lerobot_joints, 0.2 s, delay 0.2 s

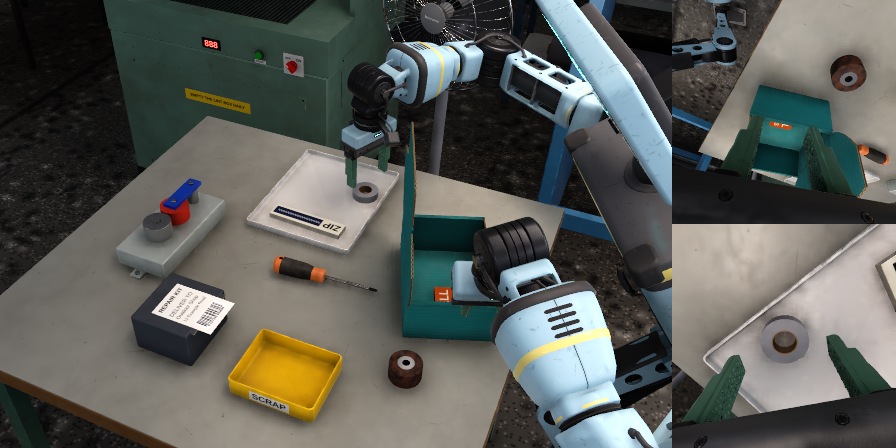R joints 130 61 -92 95 -87 94 -96, 539 -381 66, 0 0 -100, 77 64 0, 80. L joints 131 51 -70 121 117 -86 -19, 408 136 192, -5 -42 -91, 100 -8 -1, 40. Torso joints 300. Base. Camera 649 856 948, -3 -77 -64, -100 3 1
{"right_j1.pos": 130.1, "right_j2.pos": 60.8, "right_j3.pos": -91.6, "right_j4.pos": 94.9, "right_j5.pos": -86.7, "right_j6.pos": 93.7, "right_j7.pos": -95.6, "right_grip.pos": 73, "left_j1.pos": 130.7, "left_j2.pos": 50.6, "left_j3.pos": -70.0, "left_j4.pos": 121.1, "left_j5.pos": 116.8, "left_j6.pos": -85.8, "left_j7.pos": -19.3, "left_grip.pos": 37, "t1.pos": 299.6, "forward.pos": 0.0, "left.pos": 0.0, "turn_left.pos": 0.0}

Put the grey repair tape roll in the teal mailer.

{"right_j1.pos": 127.4, "right_j2.pos": 60.8, "right_j3.pos": -94.7, "right_j4.pos": 94.7, "right_j5.pos": -88.4, "right_j6.pos": 88.5, "right_j7.pos": -96.0, "right_grip.pos": 73, "left_j1.pos": 130.6, "left_j2.pos": 50.7, "left_j3.pos": -70.1, "left_j4.pos": 121.1, "left_j5.pos": 116.7, "left_j6.pos": -85.7, "left_j7.pos": -19.4, "left_grip.pos": 37, "t1.pos": 300.6, "forward.pos": -0.1, "left.pos": 0.2, "turn_left.pos": 0.0}
